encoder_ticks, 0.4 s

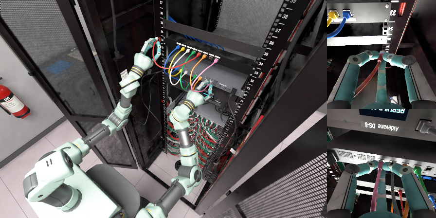R joints 69 9 -41 85 -2 -71 5, 775 -109 1381, 98 -10 19, 2 91 41, 6, tips 0 -16 146, 7 6 145, -7 4 146. L joints 72 4 -16 97 3 -63 -22, 695 169 1563, 89 5 46, 18 88 -45, 8, tips 0 11 145, 13 -7 147, -9 -4 145. Torso joints 459. Base. Camera 126 -322 1965, 50 40 -77, 60 -80 -2
2835,2153,1578,3014,2024,1240,2108,6,0,-16,146,7,6,145,-7,4,146,2872,2092,1868,3150,2082,1329,1801,8,0,11,145,13,-7,147,-9,-4,145,459,0,0,2048

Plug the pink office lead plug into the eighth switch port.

2847,2160,1587,3015,2081,1233,2081,13,0,6,134,-16,-10,127,17,-9,127,2872,2092,1868,3150,2084,1329,1801,11,-2,-7,134,-16,9,125,13,8,130,459,0,0,2048
